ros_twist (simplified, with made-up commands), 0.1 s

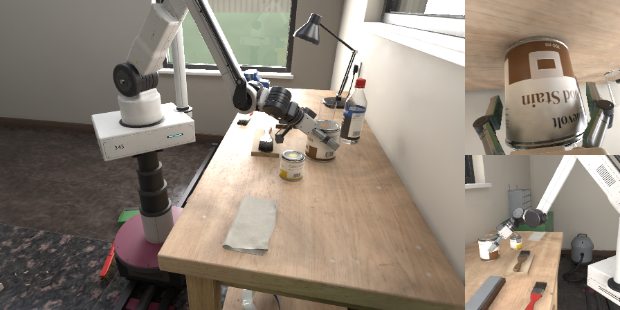R 586 505 64, 15 77 -62, -98 19 0, 126. Base. Camera 1225 -218 479, -78 43 -46, 48 87 0

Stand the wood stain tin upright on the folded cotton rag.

twist: {linear: {x: -0.007, y: -0.004, z: -0.004}, angular: {x: 0.00, y: 0.00, z: 0.00}}
gripper: {position: 0.086}
cmd_vel: {linear: {x: 0.000, y: 0.000}, angular: {z: 0.00}}
